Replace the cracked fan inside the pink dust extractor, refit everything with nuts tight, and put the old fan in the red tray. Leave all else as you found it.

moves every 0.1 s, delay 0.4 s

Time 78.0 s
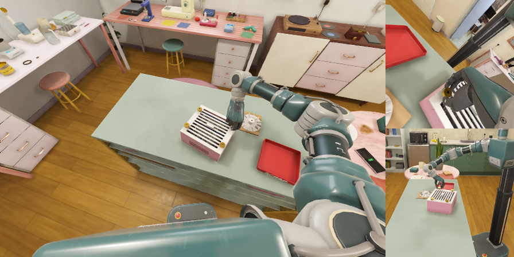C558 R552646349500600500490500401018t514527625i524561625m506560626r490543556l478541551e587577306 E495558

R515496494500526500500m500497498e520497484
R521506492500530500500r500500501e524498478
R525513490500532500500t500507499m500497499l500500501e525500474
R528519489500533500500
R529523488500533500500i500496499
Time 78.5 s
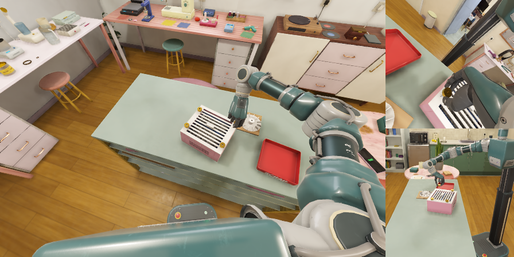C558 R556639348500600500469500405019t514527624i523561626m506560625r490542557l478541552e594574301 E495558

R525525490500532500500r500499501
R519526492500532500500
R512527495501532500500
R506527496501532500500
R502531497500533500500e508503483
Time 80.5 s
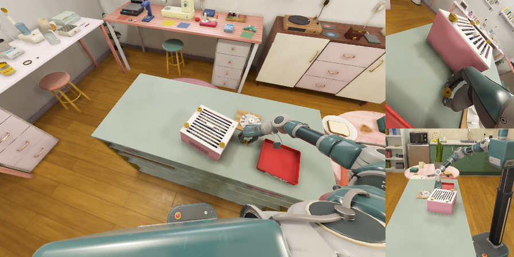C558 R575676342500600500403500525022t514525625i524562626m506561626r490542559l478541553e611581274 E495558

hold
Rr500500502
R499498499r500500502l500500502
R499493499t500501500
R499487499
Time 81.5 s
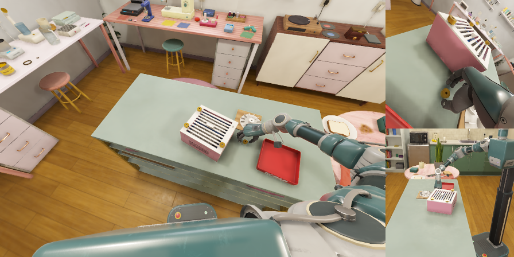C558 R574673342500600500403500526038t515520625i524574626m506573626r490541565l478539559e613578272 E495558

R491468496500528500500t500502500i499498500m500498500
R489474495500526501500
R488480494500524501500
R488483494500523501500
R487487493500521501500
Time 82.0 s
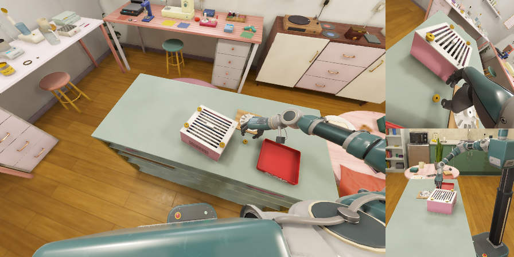C558 R573653341501600500418501557038t515520625i524573626m506573626r490540566l478539559e620564263 E495558

R486489493500521501500
R482491491499522500500
R476492489499523500500
R470492487500525500500
R461491482500528500500
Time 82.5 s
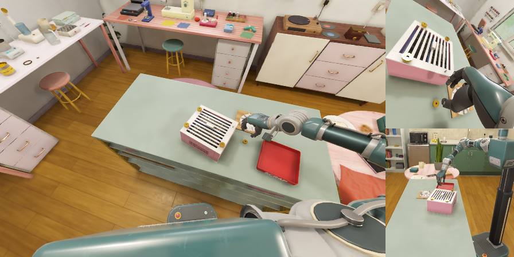C558 R567644338500600500448500586034t515522625i523572626m506572626r490540566l478539559e622558258 E495558

R454490479500530500500
R456492480500530501500e480540532
R462495483500530500500e474543536
R471501486500530500500e469542534
R479506489499530500500
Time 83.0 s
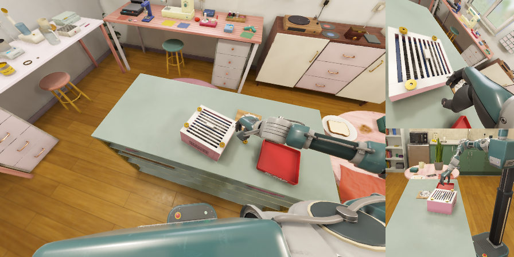C558 R551640331500600499492501600034t515522625i523572626m506572626r490540566l478539559e619568265 E495558

R489509493499526500500
R495510497499521499500
R499508498499515499500
R499505498499509500500
R499502499500504500500
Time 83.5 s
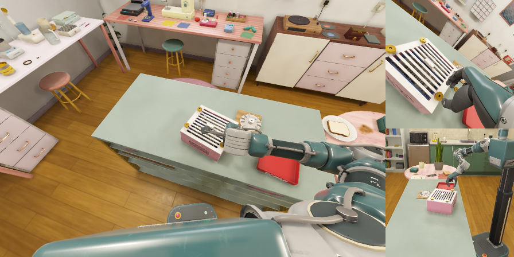C558 R536639324499600500545500589034t515522625i523572626m506572626r490540566l478539559e604590280 E495558

hold
R499500499
hold
R499501499
R499505499
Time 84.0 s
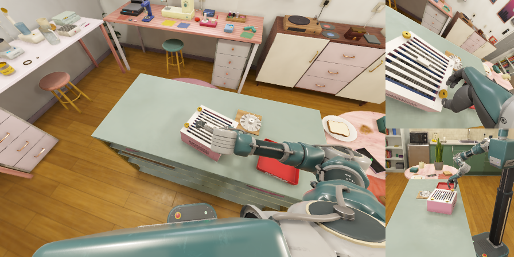C558 R536642324500600500562500579034t515522625i523572626m506572626r490540566l478539559e600594282 E495558

R499510499t500504500i500496500m500496500
R500511499t500506500i500493500m500494500
R500510499t500506500m500494500
R499507499t500506499i500493499m500494499
R499505499t500501499i500493499m500494499
Rm500495500
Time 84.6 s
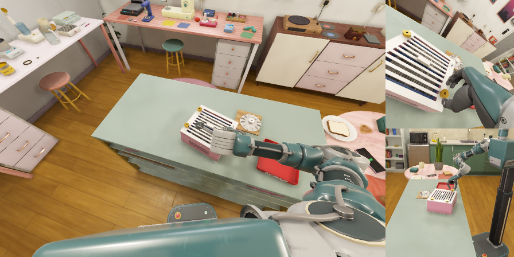C558 R536644324500600500562500579032t515523625i523571626m506571626r490540566l478539559e599595282 E495558

Rt500505499i500499500m501500500
Rt501513497i500498499m500498498r500500499l500500499
Rt502519495i499495498m500495497r500500497l501500497
Rt501520494i499493497m499493497
Rt501518495i498492497r500500497l501501497
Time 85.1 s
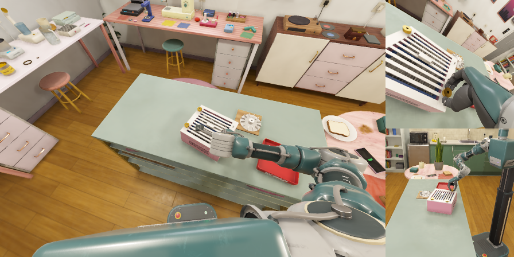C558 R536648324500600500562500579021t515525625i524561625m506562626r490540566l478539559e599596281 E495558

R500499500500497500500t501519495m500492497r500500497
R500499500500478500500t501520494i499491498l500500498
R499500500501458499500r500500497l500500498e532464484
R499500500501448499500l500500498
R499500500501446500500i498492497m499492497r500501497l500501498
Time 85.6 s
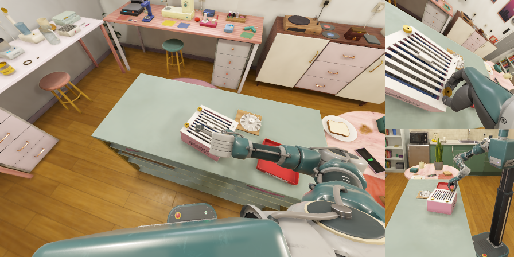C558 R536648324500600500561500579018t516529624i524561625m506562625r490540563l479540556e599596281 E495558

R499500499501447500500
R499500499500448500500
R499500499500455500500r500501499l500501499
R499500499501463501500e507476499
R499500499501467501500
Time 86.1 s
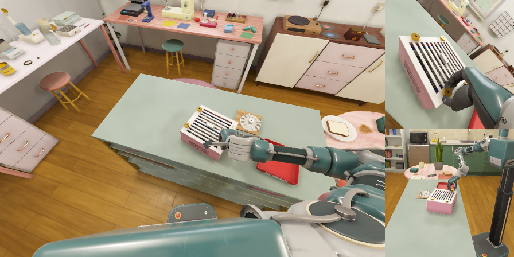C558 R535649324500600500487501599018t516529624i524561625m506562625r490541558l479541552e615576271 E495558

R499500499501469500500i499491497r499501499
R499500499501470500500
R499500499500471500500
R499500499500471500500
R499500499500467500500
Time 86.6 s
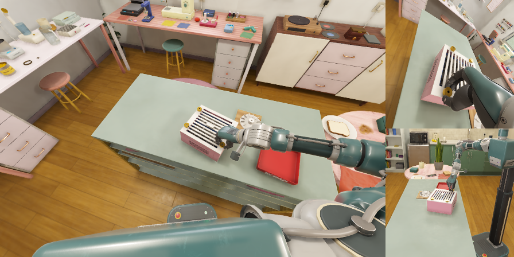C558 R535648324501600500424501565018t516529624i523562625m506562625r490542557l478542551e617565271 E495558

R498500499500463500500
R498500499500459500500
R498500499500454500500
R498500498500449500500
R498500498500446500500e474510535
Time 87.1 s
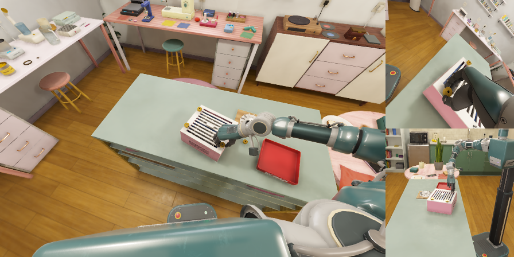C558 R535648324501600500401501513018t516529624i524562625m506562625r490542556l478542551e615565278 E495558

R498500498500445499500
R499500498500445499500e469504535
R499500497500445499500
R499500497500446499500e470500529
R499500498500451499500t500514496i499494498m500494497e473495525
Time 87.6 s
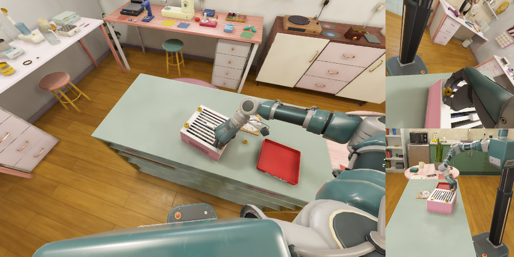C558 R535648323500600500427500431018t516529624i524562625m506562625r490542556l478542551e603570294 E495558

R499500498500469499500t500504499i500498499m500498499
R499500498500487499500t500499500i500501500m500501500
Rt500499500i500501500m500502500
Rt500499500i500502500m500503500
Rt500499500i500503500m500503500
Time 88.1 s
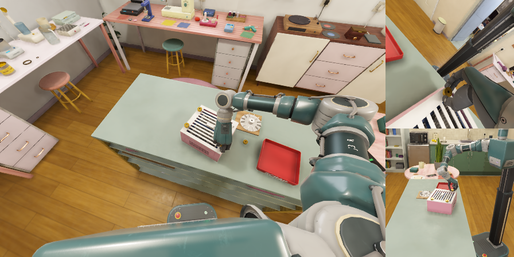C558 R536648323500600500511500401018t516529624i524562625m506562625r490542556l478542551e590569307 E495558

Rt499496499i500506500m500505500r500499502l500499501
Rm500505500r500500504l500498503
Rt499498500i500504500r500499503l501497504
R499499499500505500500t499500500r500499506l501499505
R499499499500524500500
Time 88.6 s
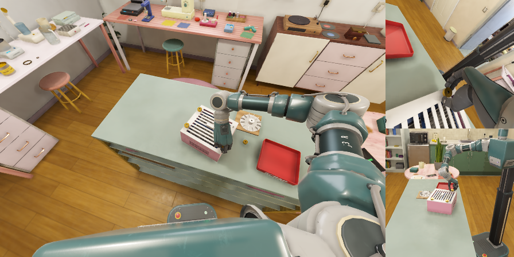C558 R536648323500600500516500401024t516526625i524564625m506565625r490542556l478542551e589569307 E495558

R499499499500543500500t500501500r500499505l500500503e523500481
R499498498500552501500r500500502
R499498499500554501500r500500502l500500502
R498499499500554501500l501500501e531495467
R498499499500554501500
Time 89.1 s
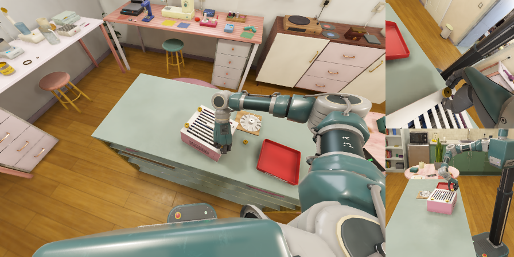C558 R536648323500600500502500400032t515523624i524570625m506570625r490541563l478539557e592570305 E495558

R498499500500554500500
R499499500500553501500
R499499500500548501500e520487470
R499499499501543501500
R498499500501538500500
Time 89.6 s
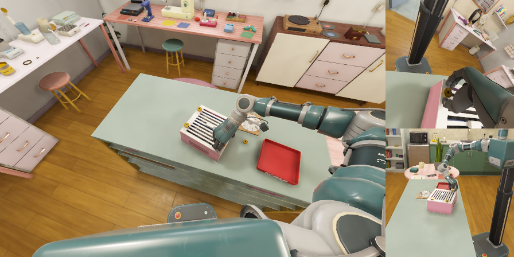C558 R535647323500600500413500451032t515523624i524570625m506570625r490540566l479539559e609567286 E495558

R498500498500534501500
R498499498500531501500e506505483
R499499498500530501500
R499500499500532500500e503515484
R499499500500533500500e501520485
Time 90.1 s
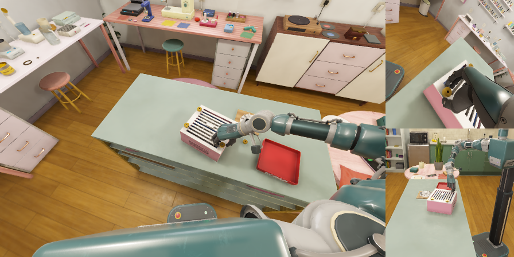C558 R535648324501600500404501529032t515524624i524570625m506570625r490540566l479539559e616563275 E495558

R499500500500534500500e499523487
R500499500500539500500
R500499500500546500500
R500500501500551500500
R499501500500553500500
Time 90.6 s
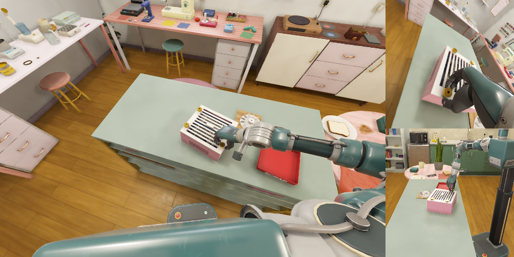C558 R535648324500600499432501573032t515523624i524570625m506570625r490540566l479539559e618569268 E495558

R499501499500554500500t500504500i499496500m500496500
R500501499500554500500
R499501498499541499500t500504500i500496500m500496500
R499500498499520499500t500499500i500496500m500496500e482516509
R499500499t501499500i500496500m500496500
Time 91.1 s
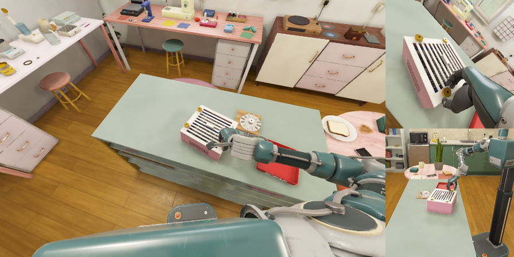C558 R535648324499600500519500598031t515524624i524570625m506570625r490540566l479539559e606593271 E495558

Ri500496500m500496500
Ri500496500m500496500
R498500499500500499500i500496500m500496500
Ri500501500m500496500
Rt500504500i500499500m501500500
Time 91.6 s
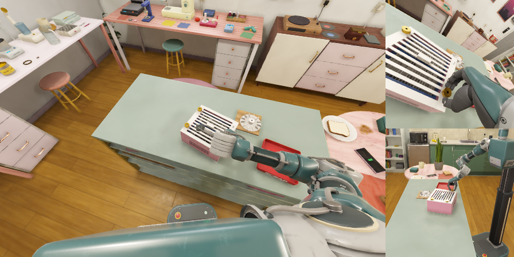C558 R536648324499600500562500579024t515524624i524563625m506563625r490540566l479539559e598602275 E495558

R498500499500486500500t501508499i499497499m500498499r500500498l500500499
R497500499500465500500t501510498i499496499m500497498r500500497l500500497
R498500499500451500500t501508498m500495498r500500497
R499499499501447500500t500509498i500494499m500494498r500500497l501501497e538448483
R498499498501447500500t500510498i499493498r500500497
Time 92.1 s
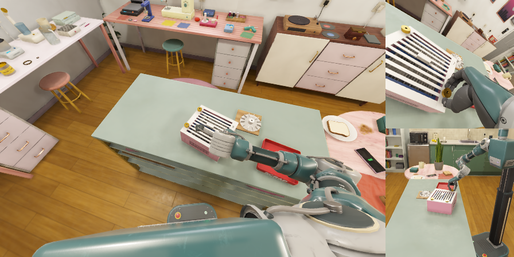C558 R536648324500600500562500578022t515524624i524562625m506560626r490540566l479539559e598602275 E495558

R498499498500448500500t499511498m499494498r500500497l501501498
R498500497500452500500i499492497r500500497l500500498
R498500497501459501500t500511497l500500498
R499500497500465501500i499492498r500501497l500500498e505478503
R499500498500467500500t502511497l500501498
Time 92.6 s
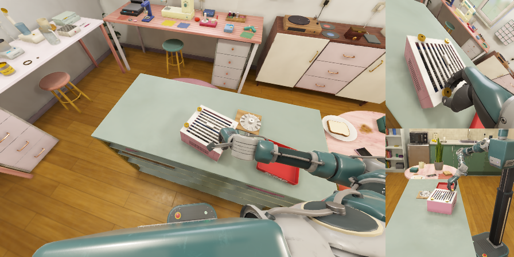C558 R535648324501600499476501597018t515527624i524561626m506560625r490540561l479540555e615578267 E495558

R499500498500468500500
R499500498500469500500t501509498i499493498r500501498l500501499
R499500498500469500500t501510498
R499500498500465499500i498492497r500501499
R499500498500461499500m500494497r500502499
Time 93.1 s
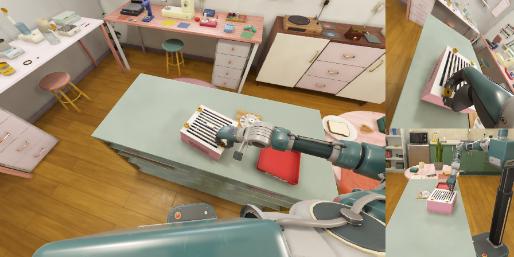C558 R535648324501600500419501558018t515527624i524561626m506560625r490541557l478541552e618568269 E495558

R500500497500457500500t501511497
R500500497500452500500
R500500498501448499500
R500499498501447499500t501509498i499493498e474510535
R500499498500447499500t500508498i499494498m500495498
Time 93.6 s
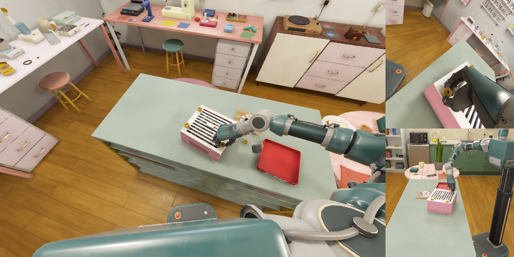C558 R535648324501600500400501506018t515527624i524561626m506559625r490542556l478542551e615569275 E495558

R500500498500447499500t500507498
R500500498500447499500r499500500e471502532
R501499499500447499500t500509498e472495531
R501499500500454499500t500506499i500497499m500498499
R500499500500474499500t500501500i500499500m500499500r501500500
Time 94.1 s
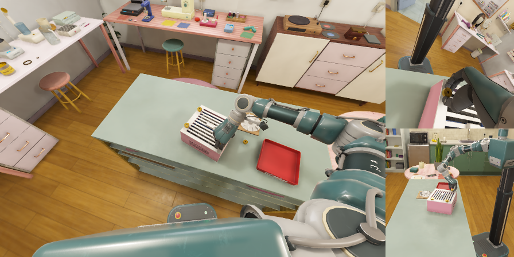C558 R535648323500600500444500417018t515527624i524561625m506559625r490543555l478542551e600577295 E495558

R500499499501491500500t500499500i500501500m500501500
Rt500498500i500501500m500501500
R499500499500508500500t500498500i500502500m500502500
R498500499500528500500t500497500i500503500m500502500
R498499499500545500500t500496500i500507500m500509499r500499502l500499502e523499479
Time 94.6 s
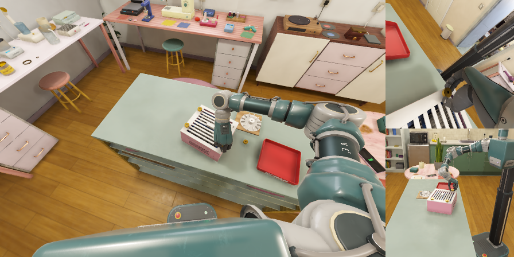C558 R536647323500600499512499401020t515526624i524561625m506560625r490543556l478542551e591575304 E495558

R499498499500553500500t501499500m500508500r500496504l501498503
R499499499500554501500t501501500r499498506l501498505
R498499499500554501500m501501500r499499504l500499504e530492467
R498499499500554501500r500500502
R498499500500554501500t500501500r500500502l500500502
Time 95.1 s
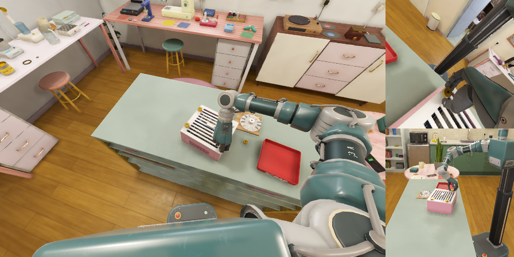C558 R535647323500600500469500405031t514522624i524567625m506567625r491542557l478541552e599575296 E495558

R499499499500552501500r500500502
R499499499500547501500r500500502l501500502
R499499499500543501500r500500502
R498499499501538501500r500500502
R498499499501534501500l500500501
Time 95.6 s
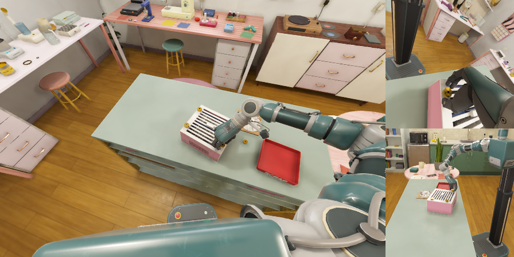C558 R535648323501600500406501465031t515523624i524570626m506569625r490540562l478539557e610572283 E495558

R498500499500533501500e505502485
R498500499499533501500e503511484
R499500499499534500500e501518484
R500499499500535500500e499523483
R500499500501539500500
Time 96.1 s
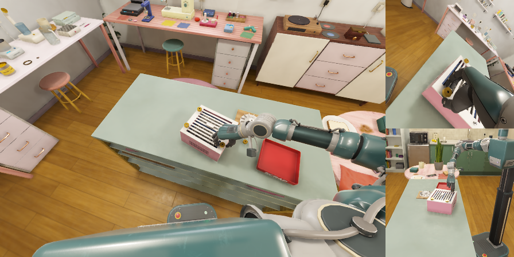C558 R535648324500600500411500545031t515524624i524570626m506569625r490540566l479539559e617568270 E495558

R500499500500546500500
R499499501500552500500
R500500501500554500500
R500501500500554500500t500505500i500494500m500495500
R500501499499554499500
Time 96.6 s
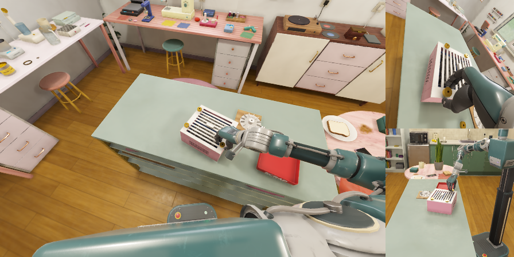C558 R535648324500600499450501587031t515524624i524570626m506569625r490540566l479539560e617577264 E495558

R499501498499544499500t500499500i500494500m500495500
R498500498500524499500t500498500i500494500m500495500
R499500499500508499500i500494500m500495500
R500500499499501499500i500496500m500495500
Ri500500499m500495500
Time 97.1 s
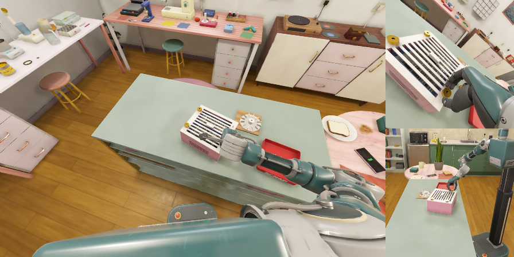C558 R536648324499600500544501590025t515525624i524565626m506566625r490540566l479539560e601603267 E495558

Rm500495500
Rt500503499i499497499m500499499
Rt501508499i499494499m500498498r500500499l500500499
R498500498500497500500t501511498i499492499m499496498r500500497l501500497
R497500499500480500500t501511498i499492498m499495498
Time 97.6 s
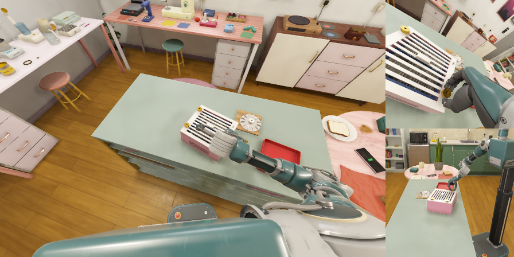C558 R536648324500600500562500579021t515523625i524561626m507558626r490540566l479539560e594609268 E495558

R497500499501460500500t501511497m499494497r500500497l501501497
R497500498501449500500i498492497r500500497
R497500498500446500500t502509498m500495498l500500498e541443491
R497500498500446500500t501510498i498491497r500500497l500500498
R497500497500448500500l500500498
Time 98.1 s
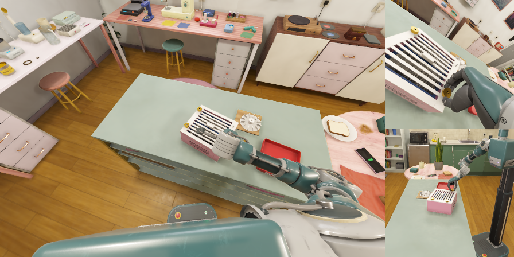C558 R536648324500600500537500593018t514526624i524560626m506558625r490540563l479540557e602602266 E495558

R498500496500453500500r500501497l500501498
R498500496500459501500l500501498e509468506
R498500496500463501500e505470513
R499500497500466500500t503510498r499501499l500501498e501478515
R499500497500467500500
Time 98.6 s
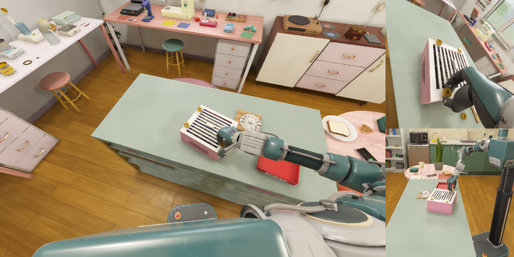C558 R535648324501600499446501584018t514527624i524560626m506559625r490540558l479540553e616578263 E495558

R499500497500468500500
R500501497500466499500r500501499e494500515
R500501497500461499500
R500500497500457499500
R500500497499452500500
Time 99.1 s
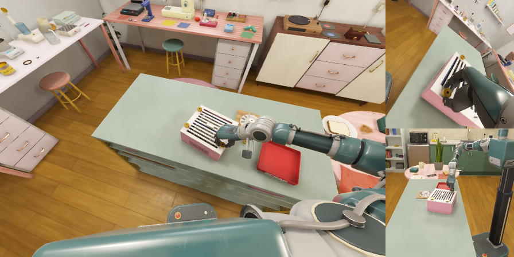C558 R535648324500600500407500536018t514527624i524560626m506559625r490542557l478542551e617569270 E495558

R500500497499448499500
R500500497500446499500e474512536
R500500498500446499500
R501500498500446499500
R501500498500447499500t502509498m500496498r500501500e470504532
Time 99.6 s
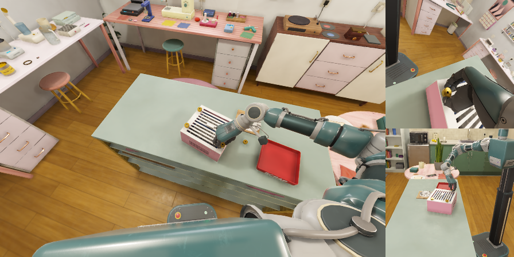C558 R535648323500600501410500457018t514527624i524560626m506559625r490542556l478542551e609575283 E495558

R501500499500447499500t501508498
R501500499501450499500t501506499i499493498m500497499
R500500500501468499500t500502500i500498500m500499500
R500500500500487499500t501500500i500501500m500501500r500499500
Rt500499500i500501500m500501500
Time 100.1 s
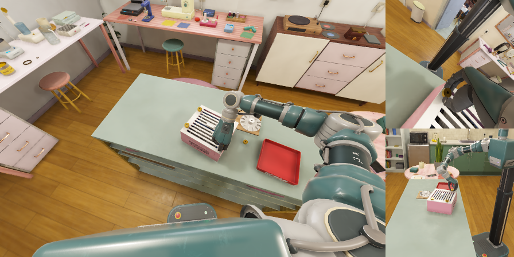C558 R535647323499600500477500403018t514526624i524560626m506558625r490543556l478542551e598578297 E495558

R499500500500503500500t500498500i500502500m500502500
R498500499501522500500t500498500i500502500m500502500
R498499499500542500500t500495499i499507499m500507499r500500501l500499501e521498482
R499499499500552500500t501497500i499508499m500510499r500499502l501497503
R499499499500554501500t501500500m500507500r500498506l500499504
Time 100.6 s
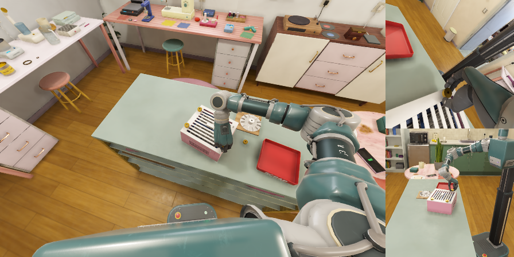C558 R536647323500600500515500401022t514524624i524562626m506561626r490542556l478542551e591578303 E495558

R498499498500555501500t501503500i500502500r500499504l500499503
R498499499500555501500r500500503l500500505e530490466
R498499500500554501500r500500502
R498499500500553501500r500500502l501500504
R498499499500550501500r500500502
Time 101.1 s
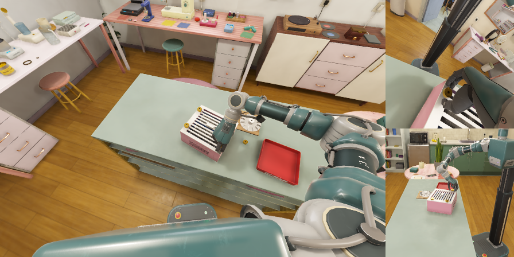C558 R535648323501600500433500426033t515522624i523571625m506570625r490540561l478540554e603577290 E495558

R499499499501546501500r500500502
R499499499501542501500r500500502
R498499499500537501500r500500502
R498499499500534501500e506500484
R498499499500534501500e504509482
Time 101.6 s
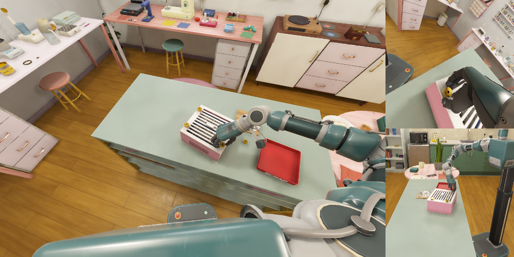C558 R535648323501600499400501502031t515524624i524570625m506570625r490541564l479539559e613571277 E495558

R499499498500534501500e501516482
R499499499500535500500e498523483
R499500500500539500500e494530485
R500500501500546500500
R501500501500552500500
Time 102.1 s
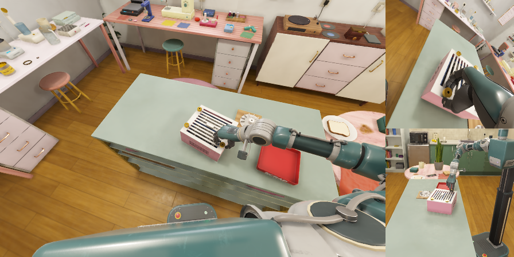C558 R535648324500600499423500563031t515524624i524570625m506570625r490541566l479539560e618571267 E495558

R500499500500554500500
R500500499500555500500t500503500i500495500m500496500
R499500499500555499500m500495500
R499501498499546499500t500503501i500495500m501495500
R498500498499526499500t500498500i500495500m501495500
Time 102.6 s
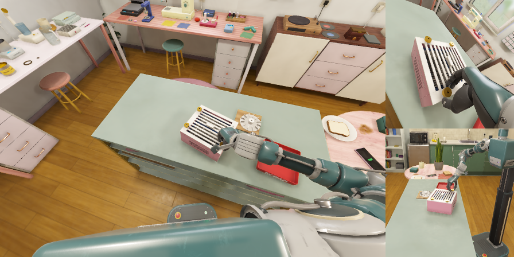C558 R535648324499600499493500600031t515524624i524570625m506570625r490541566l479539560e612588261 E495558

R499500499t500498500i500495500m500495500e492505506
Ri500494500m500495500
Ri500499500m500495500
Rm500495500
Rt500502500i500497499m500499499
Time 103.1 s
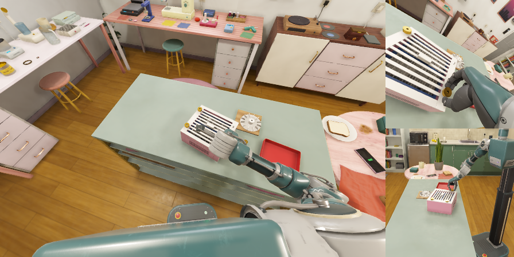C558 R536648324499600500562500579023t515524624i524563626m507562625r490541566l479539560e592613264 E495558

R498500499500492500500t500506499i499494498m500498498r500500499l500500499
R497500499500472500500t501510498i499493498m499496497r500500497l500500497
R497500499500454500500
R497499498501447500500t501507499m500496499r500500497l501500497e548443491
R497499498501446500500t501508498i499493498r500500497
R497500498500446500500t500509498m500495498l501501498
